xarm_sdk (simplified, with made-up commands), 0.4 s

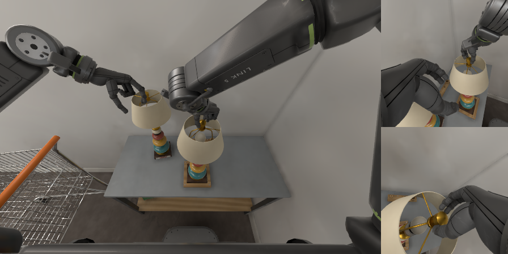R 448 -41 485, -1 0 -100, 75 -66 0, 31, tips 12 17 105, 20 60 105, 5 61 106, -8 33 50, -18 34 46. L 430 166 575, -32 -36 -88, -75 67 -1, 47, tips 12 -9 105, 20 -69 105, 5 -69 105, -8 -34 55, -18 -32 50. Base. Head 0 48. Camera 133 2 807, 67 0 -74, 0 -100 0
right.set_servo_cartesian([447.6, -40.8, 484.8, -179.9, 0.3, 48.5])
right.set_gripper_position(326)
right.move_thumb(12.0, 17.3, 104.8)
right.move_index(20.2, 60.5, 105.5)
right.move_middle(5.1, 61.2, 105.8)
right.move_ring(-7.9, 33.2, 50.0)
right.move_little(-17.9, 33.9, 45.8)
left.set_servo_cartesian([430.1, 166.2, 574.8, -179.6, -28.8, -132.0])
left.set_gripper_position(497)
left.move_thumb(12.4, -9.1, 104.7)
left.move_index(20.0, -69.0, 105.4)
left.move_middle(5.5, -68.7, 105.5)
left.move_ring(-8.0, -34.3, 54.9)
left.move_little(-18.1, -32.5, 49.7)
base.move(0.0, 0.0, 0.0)
head.move(0.1, 47.9)

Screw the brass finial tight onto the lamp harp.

right.set_servo_cartesian([446.1, -39.9, 484.5, -179.5, -0.1, 104.6])
right.set_gripper_position(332)
right.move_thumb(11.7, 16.6, 104.8)
right.move_middle(5.1, 61.4, 105.8)
right.move_ring(-7.9, 33.7, 54.5)
right.move_little(-18.2, 34.1, 48.3)
left.set_servo_cartesian([430.0, 166.3, 574.8, -179.7, -28.7, -131.9])
left.set_gripper_position(498)
left.move_index(20.0, -68.4, 105.4)
left.move_middle(5.5, -68.5, 105.4)
left.move_ring(-8.0, -34.3, 55.0)
left.move_little(-17.6, -32.5, 49.6)
base.move(0.0, -0.1, 0.0)
